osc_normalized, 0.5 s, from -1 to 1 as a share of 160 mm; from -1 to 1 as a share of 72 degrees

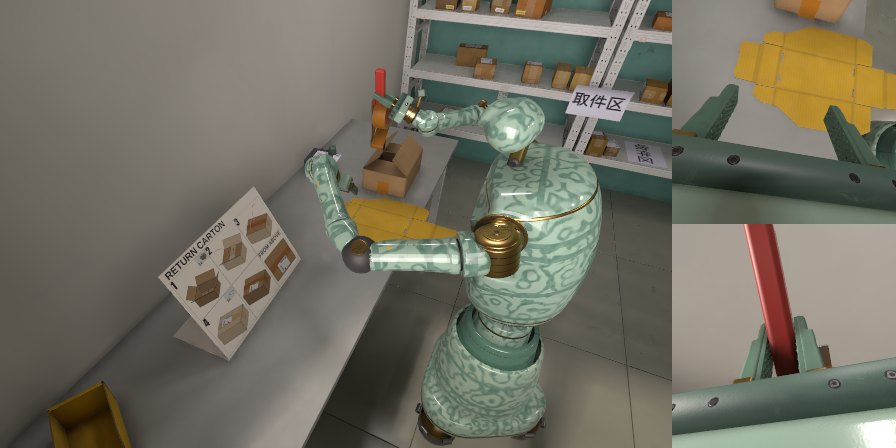R 623 -309 1182, 91 11 40, 4 -98 17, 22. L 608 19 983, 2 -69 -72, -100 -3 -1, 90. Base. Camera 139 1011 1725, 34 -69 -63, -90 -44 0

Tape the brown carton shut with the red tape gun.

[-0.001, -0.002, 0.000, 0.000, 0.000, 0.000, 1.00, 0.000, 0.000, 0.000, 0.000, 0.000, 0.000, -0.64, -0.274, -0.565, 0.003]
